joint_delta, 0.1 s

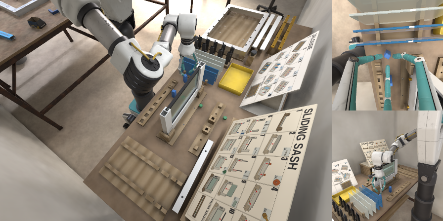R joints 63 17 -107 121 55 -83 147, 325 79 893, 0 1 -100, 80 -60 -1, 36, tips 0 -25 200, 21 12 200, -21 12 199. Torso joints 528. Base. Camera 610 -532 1590, -31 40 -86, 86 51 -7

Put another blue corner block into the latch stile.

R486494489478483509495501t500500500i500500500m500500501 B500500500
